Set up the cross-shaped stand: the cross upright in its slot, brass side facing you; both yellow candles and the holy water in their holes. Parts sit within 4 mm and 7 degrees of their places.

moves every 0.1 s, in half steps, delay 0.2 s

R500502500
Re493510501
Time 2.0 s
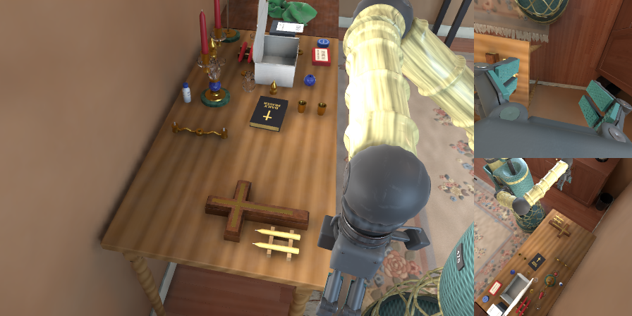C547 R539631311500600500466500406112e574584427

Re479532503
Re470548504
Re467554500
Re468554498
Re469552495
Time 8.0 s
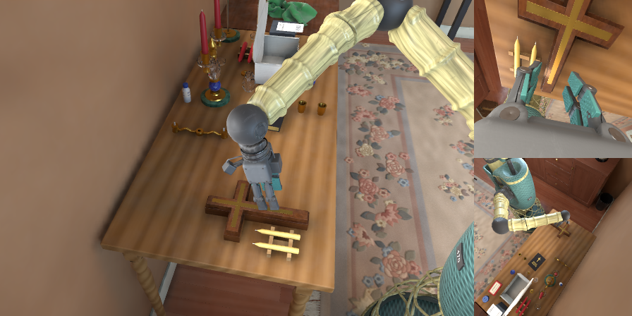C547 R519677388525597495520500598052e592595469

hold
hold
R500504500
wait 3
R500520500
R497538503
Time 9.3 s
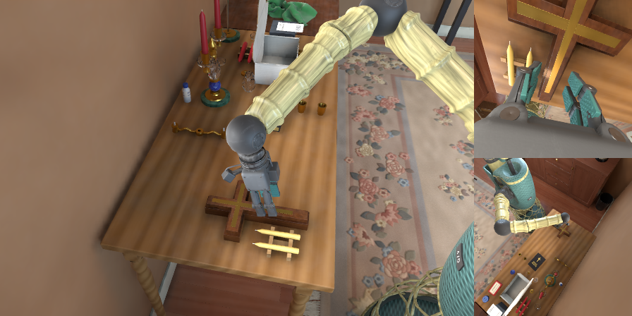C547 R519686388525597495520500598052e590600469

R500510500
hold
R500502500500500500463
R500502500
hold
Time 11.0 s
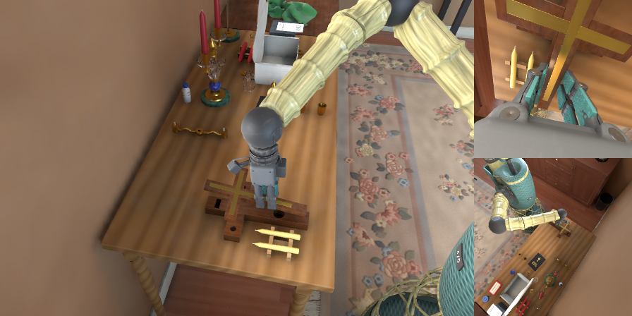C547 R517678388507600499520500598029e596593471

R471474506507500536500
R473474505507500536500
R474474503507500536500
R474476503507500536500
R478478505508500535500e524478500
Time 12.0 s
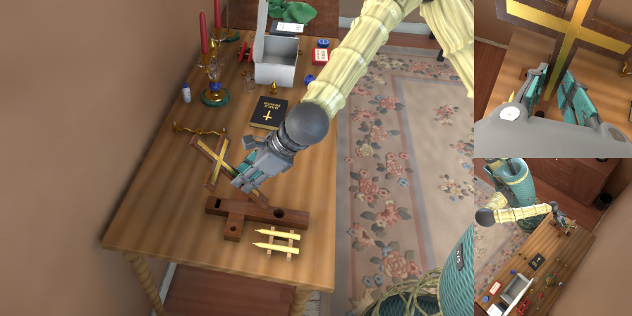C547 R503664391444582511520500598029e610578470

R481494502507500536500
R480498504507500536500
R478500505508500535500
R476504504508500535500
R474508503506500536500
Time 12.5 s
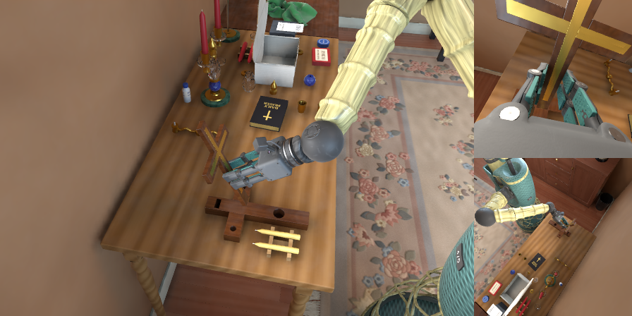C547 R498661392421558516520500598029e610577469

R475512506506500534500
R475512506506500529500
R481510502505500522500
R487508500503500517500
R493506501502500510500
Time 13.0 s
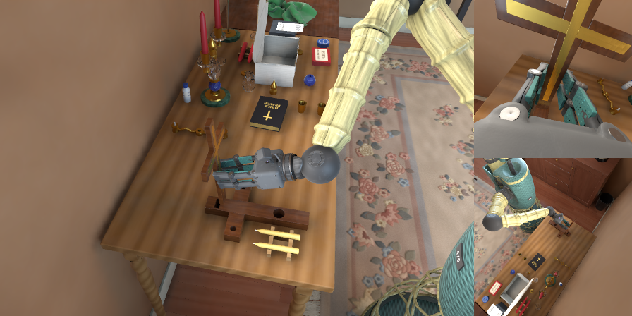C547 R491663393407532519520500598029e602586471

hold
R500502500
hold
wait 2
R504508502
R505516503502498501500
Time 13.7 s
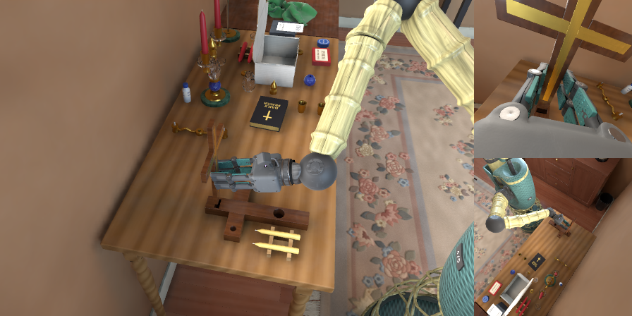C547 R490664393405526519520500598029e599590471

R505518503
R504518502
R497520501
R493520501
R496520500
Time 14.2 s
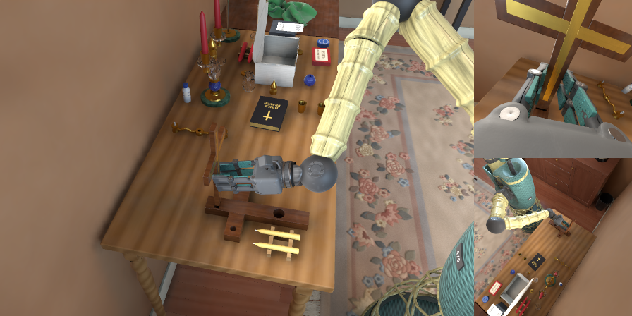C547 R491667394405526519519499598029e598592472

R502522501
R502528501
R500524500
R500514500
R500508500
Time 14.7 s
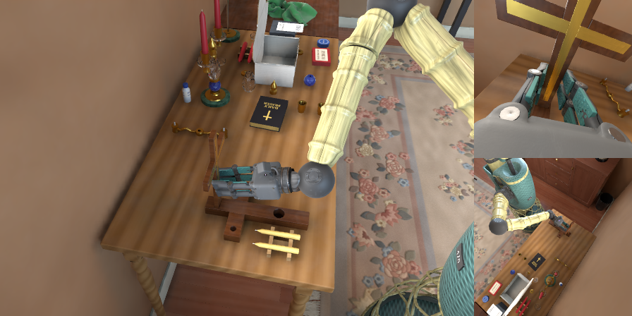C547 R490673394405526519519499598029e595596472

R500506500
hold
hold
R500502500500500500519
hold
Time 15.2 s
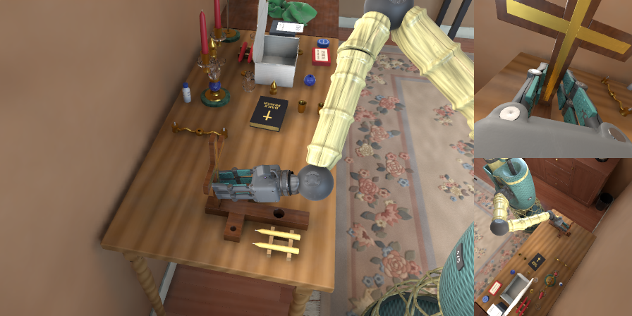C547 R490675394405525519519499598029e594597472

hold
hold
hold
hold
hold
R515500496499500493500
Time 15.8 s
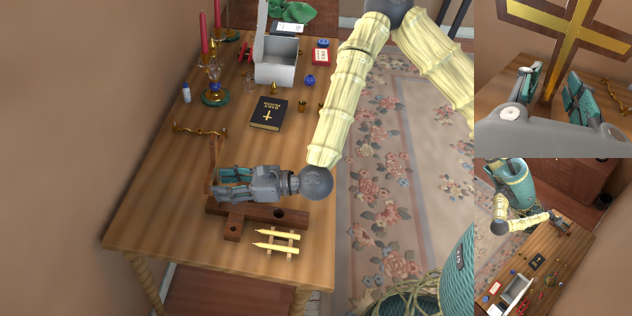C547 R490675394405525519519499598048e594597472

R532496493498500486479e525466498
R547490489495500478500e537452497
R552490487493500472500e543446498
R546498482493500468500e537450491
R536506479494500464500
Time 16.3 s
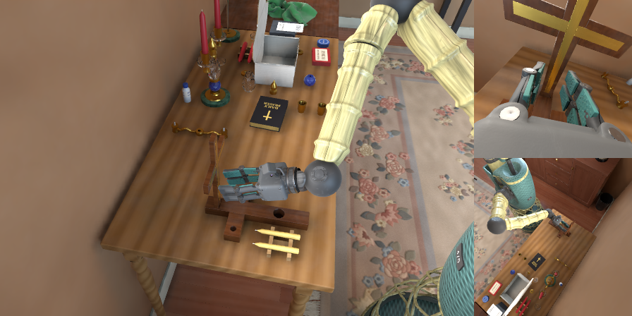C547 R496674393408535518519499598030e599591472

R529512476493500464500
R529510476493500464500
R528510478493500464500
R528510478493500464500
R528510478494500464500
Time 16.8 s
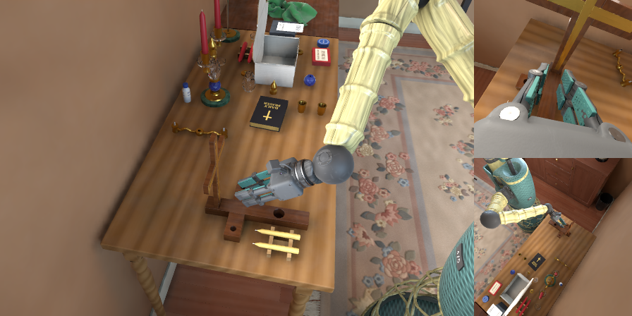C547 R506675387424563515519499598027e605581468

R530510479494500464500
R527510480493500464500
R523510480493500464500
R519514482492502465500
R518516484492502465500
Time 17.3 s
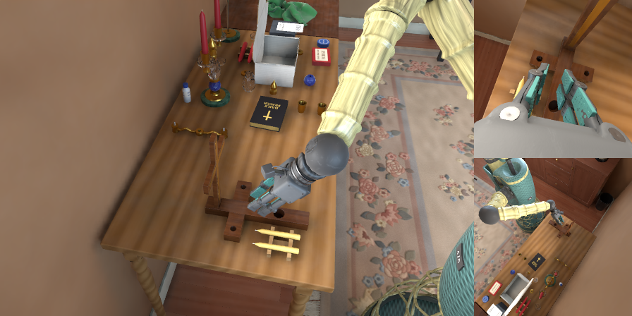C547 R514677381449585511519499598027e605576464

R515514487493500464500
R512514488493500464500
R508516488493500464500
R507516490494500464500
R504516491494500466500
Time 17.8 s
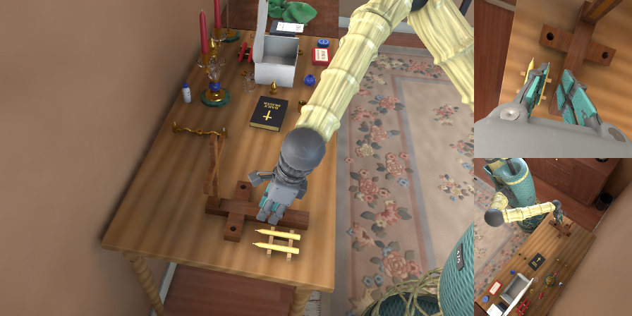C547 R519680377480598504520500598027e599582464

R504516491492500465500
R503514493493500468500
R503514493496500471500
R503510493497500479500
R503508495496500485500
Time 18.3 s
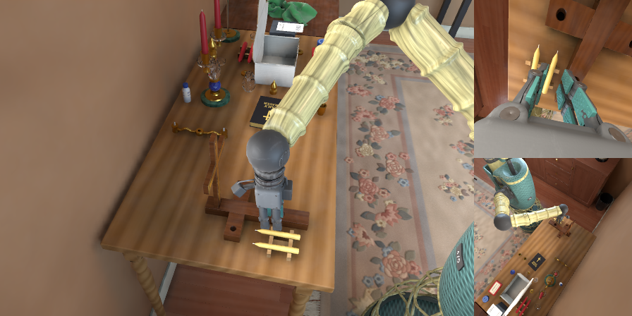C547 R520684374512599498519500598027e589592462

R503504499497502492500
R500504500
R500504500501500498500
hold
hold
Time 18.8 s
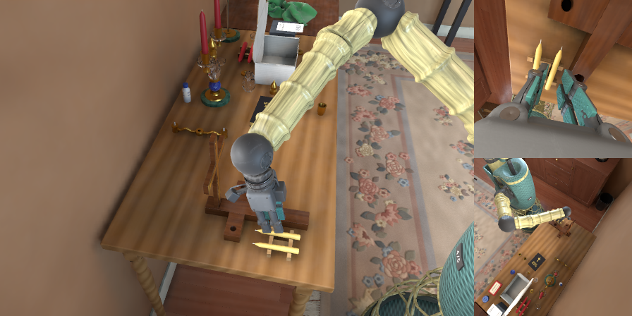C547 R521685373525597495520500598027e585596461

hold
R497514501
R493528501
R492536503
R495534502
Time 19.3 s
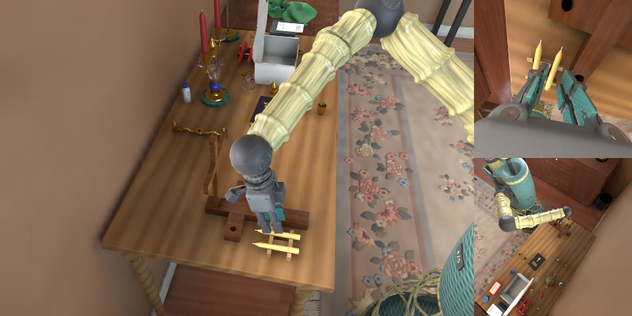C547 R521686373525597496520499598027e584596461

R497530501501502503500
R499526502
R500518500500500500500
hold
R500504500
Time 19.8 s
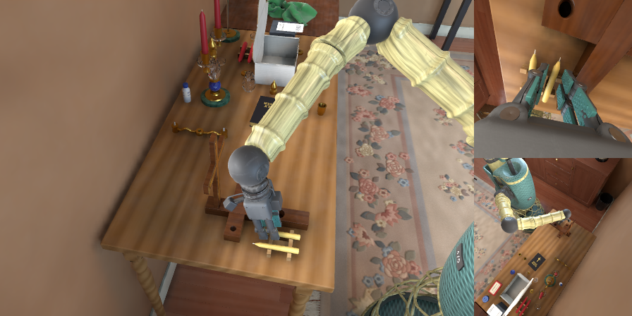C547 R519694374524597496521499598027e582600460

R500504500500500500481
hold
hold
hold
hold
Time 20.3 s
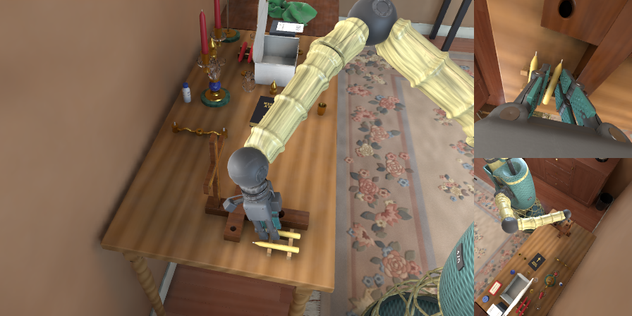C547 R519695374525597496520499598012e582600460

R500502500500500500497
R500502500500500500497
R500502500500500500497
R500502500500500500497
R500498500501500503497
R502482501504502506497
R504462502506504511497
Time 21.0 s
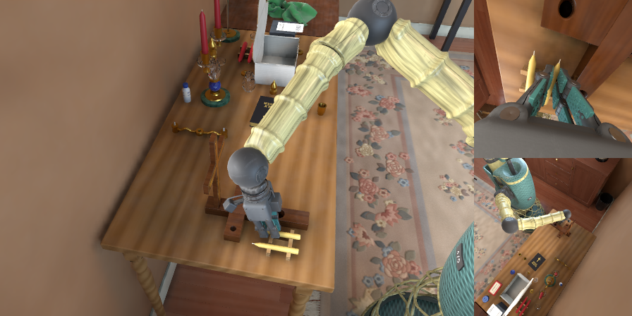C547 R519695374525597496520499598011e582600460

R502446505510506520497
R497440512514506526497
R491452520515508529497e544440496
R485468528516508532497
R481478531516508532497
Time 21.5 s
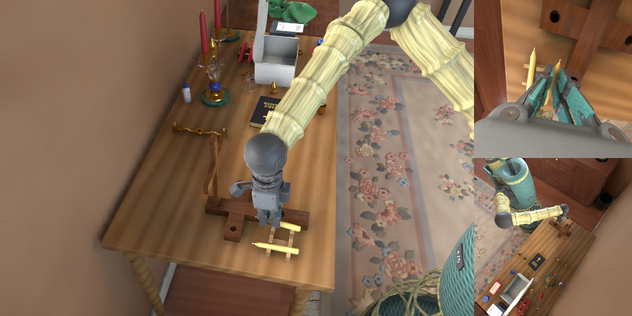C547 R519682376508600504525495597011e589589459

R485478528516510532497
R486478526516510532497
R487478527515508534497
R488480525515508534497
R491482524516510532497
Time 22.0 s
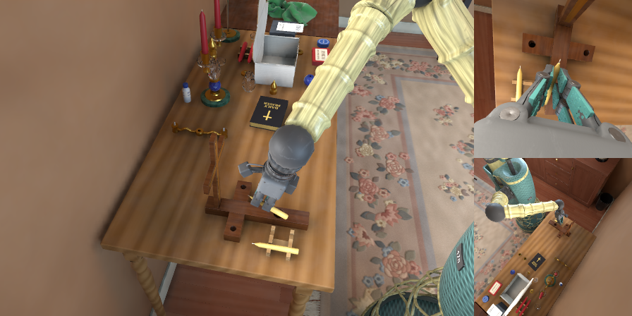C547 R515675383479596519536490593011e599575457

R491484524518510533497
R490484522518510533497
R492486523516510532497
R492488523516508532497e510474469
R492492523516508532497
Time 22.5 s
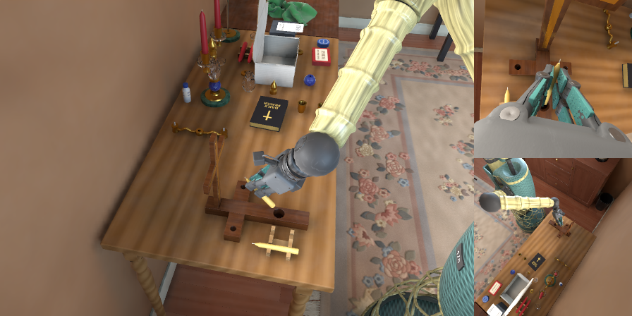C547 R512670390453581536547489587011e606563449

R491494524516510532497
R492498523518510533500
R489502524518510533497
R488506525516510532497
R486510526516510532497
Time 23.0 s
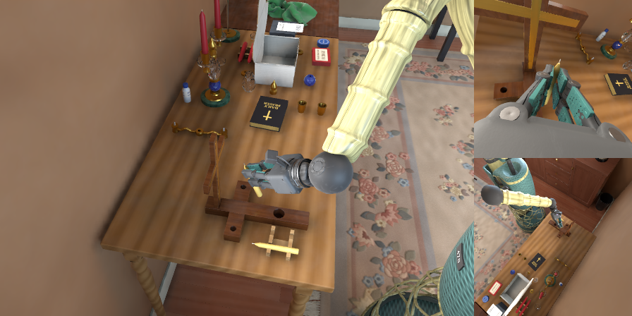C547 R509668396435557551557492582011e606558439

R486514526517508530497
R487514523514508526497
R492512518510506520497
R494510513508504515497
R497506507505502509497
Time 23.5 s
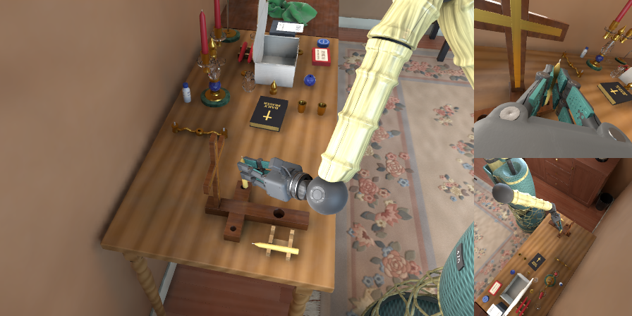C547 R506670403428530562565499576011e596561429

R498504504
hold
hold
hold
R505510503502502501500
R511516505503502503500
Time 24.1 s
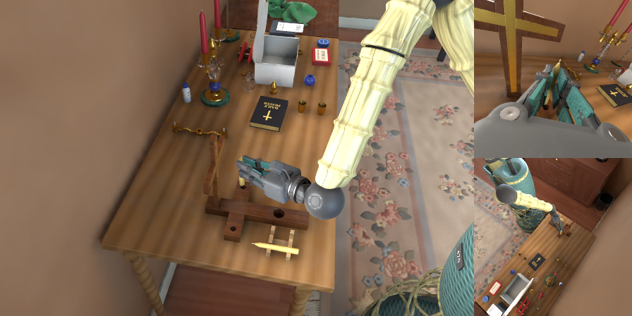C547 R505671404427525564566500575011e592563427

R511520505
R507520503501500503497
R499520506
R494522508
R497524505
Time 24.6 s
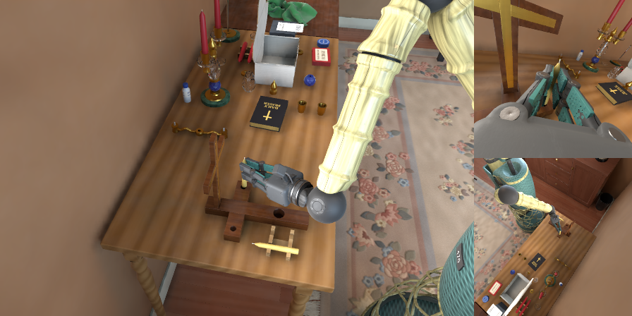C547 R507674405427522565566500575011e590565426

R502524501
R500522500
R500522500
R500518500
R500510500
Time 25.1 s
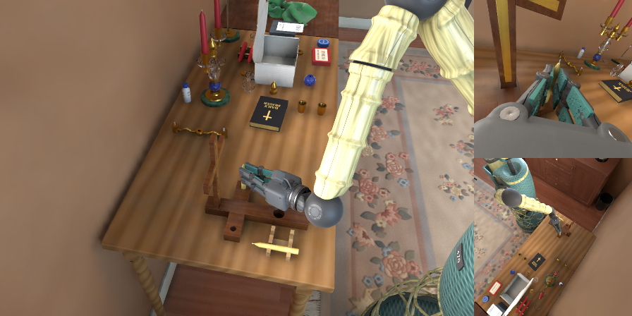C547 R506680406427522565566500575011e586569426

R500504500
hold
hold
R500504500498500499517
hold
hold
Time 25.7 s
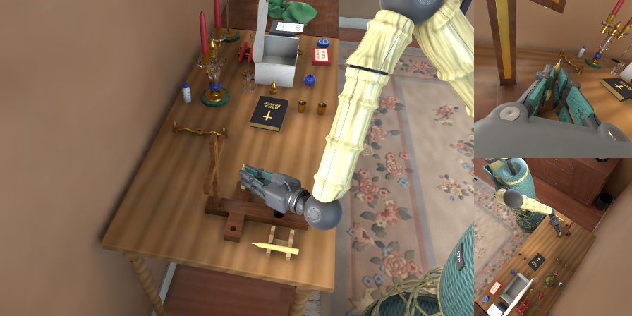C547 R506682406427522565566500575011e584571426

hold
hold
hold
hold
hold
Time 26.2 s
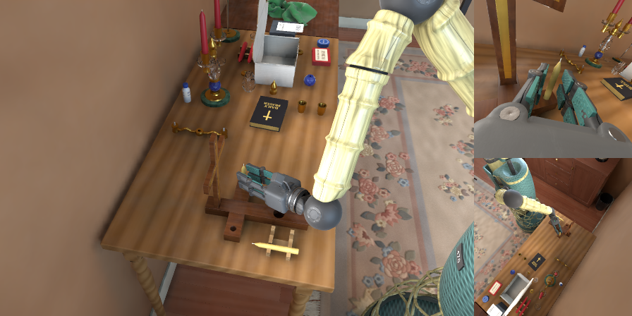C547 R506682406427522565566501575028e584571426

hold
R511500490498498495500e517482497
R524496478495496487500
R535490468490494478500
R536492460486492474500
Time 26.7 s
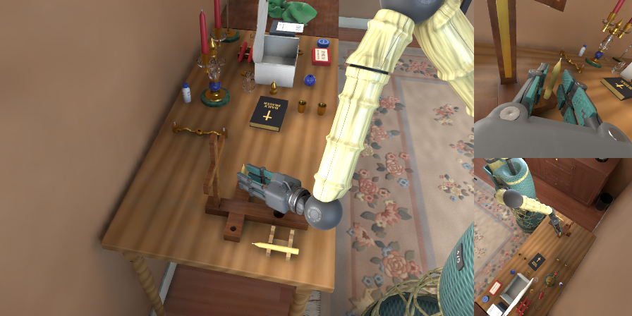C547 R507682405427524564566500575028e585570426

R527494460483492470500
R514498460483492466500
R507498461483490466500
R504500462482490467500
R504498462482490467500
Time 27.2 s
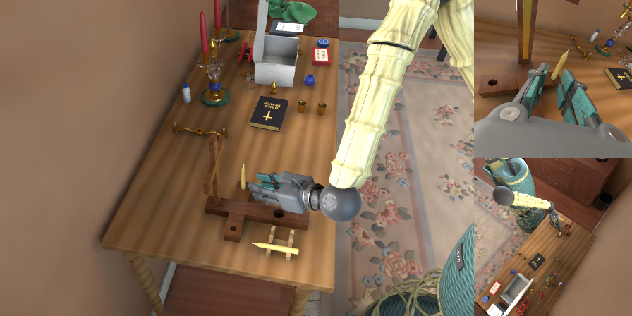C547 R515680395432549555560493580028e596563433

R506498463483490466500
R505498465483490466500
R505500465482490467500
R505500465484492468500
R505502465484492468500
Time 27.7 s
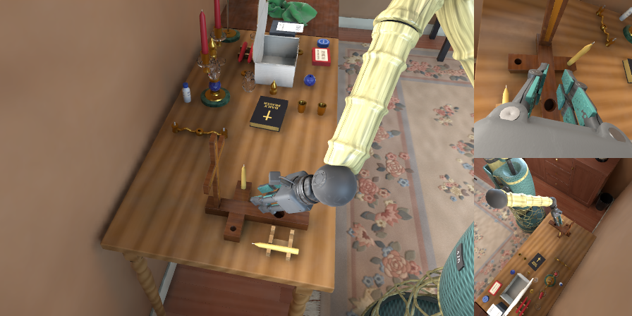C547 R516679385448576540550489586028e601563441

R503506466483490466500
R503508470483490466500
R504510473482490467500
R504512473484492468500
R500514476484492468500
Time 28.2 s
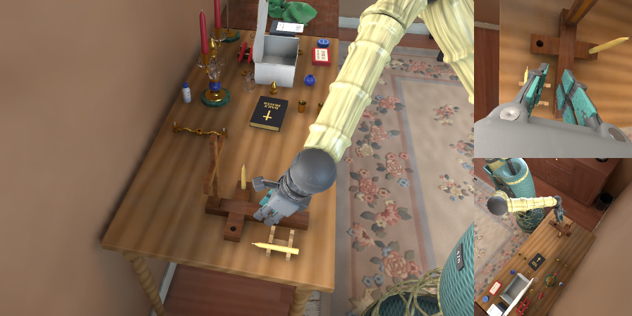C547 R518679375472593523538489592028e597570448

R500516476482492467500
R502516477483492466500
R501516478485490466500
R499516478485490471500
R502516481486494474500
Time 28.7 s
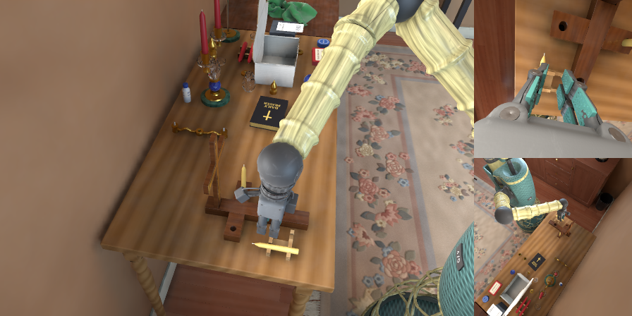C547 R519682368501600507528493596028e588584454

R502512486488496479500
R501508489492496485500
R501504494497498492500
hold
R500502500500500500500
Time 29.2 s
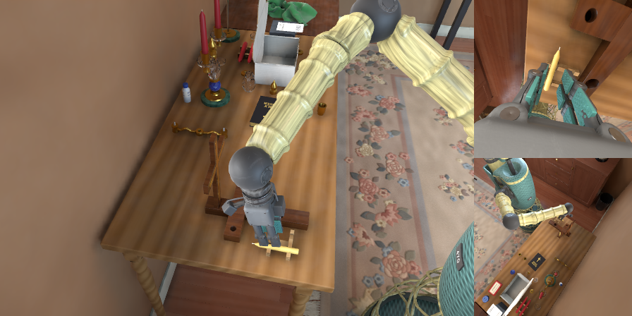C547 R519685364523597496521499598028e580596454

hold
hold
R496516500
R491528500
R491536500
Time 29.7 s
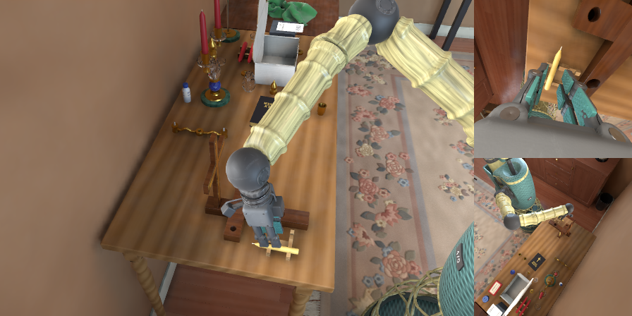C547 R519685363525597496521499598028e580596454

R495534502
R497530501
R500526500
R500518500
hold
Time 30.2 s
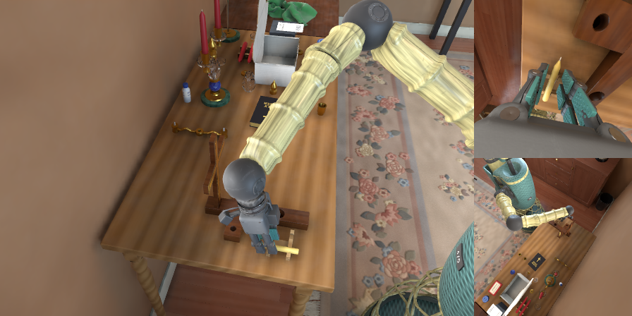C547 R517694363525597496521499598028e577600453

hold
R500504500500500500480
hold
hold
hold
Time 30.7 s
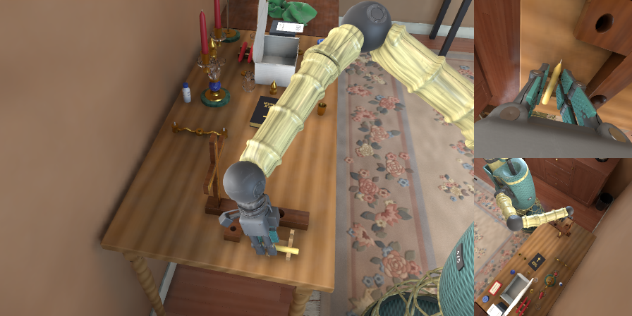C547 R517695363525597496521499598017e576601453

hold
R500502500500500500497
R500502500500500500497
R500502500500500500497
R500502500500502500497
R500502500500502500497
R499502502500500500497
R499502502500500500497
R500502500500500500497
